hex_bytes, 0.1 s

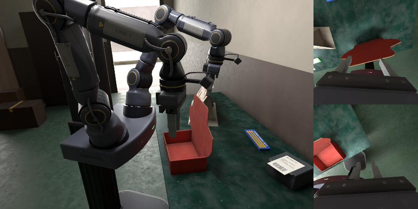R 34 273 490, 0 100 0, -33 0 -94, 30. L 220 277 838, -14 99 5, -31 1 -95, 85. Base. Camera 622, -2 37 93, 100 6 0

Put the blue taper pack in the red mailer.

7F88087FF800800800B9B7F78087FD8008008003AD8888557A0
